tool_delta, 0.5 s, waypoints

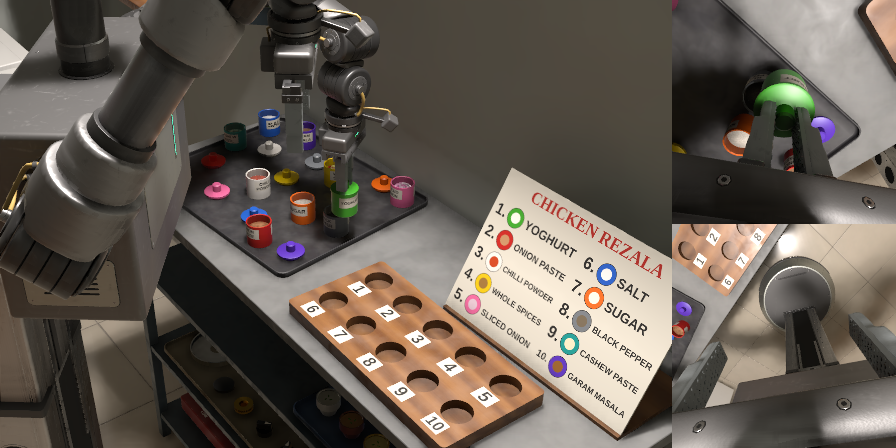R -52 612 1160, 0 100 0, -4 0 -100, 110. L 11 969 1594, 0 100 0, -35 0 -94, 16. Base. Camera 1110, 0 56 83, 100 0 0

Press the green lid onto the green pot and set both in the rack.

R500501500500500500500 L605622513500500500484 B500500500
